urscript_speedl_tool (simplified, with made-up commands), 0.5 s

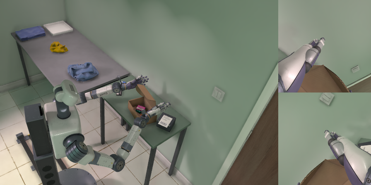R 233 1207 1356, 6 -19 98, 100 -5 -8, 29, tips 55 104 74, 27 143 97, 4 153 102, -18 145 97, -40 123 85. L 137 1207 1544, 83 -20 -52, -52 5 -85, 28, tips 55 -104 74, 27 -143 97, 4 -150 107, -18 -145 98, -40 -123 85. Base. Camera 2242, 6 64 77, 100 -9 0

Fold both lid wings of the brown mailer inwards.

right: speedl(in_tool([-0.016, -0.084, 0.051, 0.00, -0.01, 0.01]), a=5)
right: rq_move(175)
right: set_thumb([0.000, 0.000, 0.000])
right: set_index([0.000, 0.000, 0.000])
right: set_middle([0.000, 0.000, 0.000])
right: set_ring([0.000, 0.000, 0.000])
right: set_little([0.000, 0.000, 0.000])
left: speedl(in_tool([-0.016, 0.081, 0.050, 0.00, 0.00, -0.01]), a=5)
left: rq_move(180)
left: set_thumb([0.000, 0.000, 0.000])
left: set_index([0.000, 0.000, 0.000])
left: set_middle([0.000, 0.000, 0.000])
left: set_ring([0.000, 0.000, 0.000])
left: set_little([0.000, 0.000, 0.000])
set_base([0.000, 0.000, 0.000])
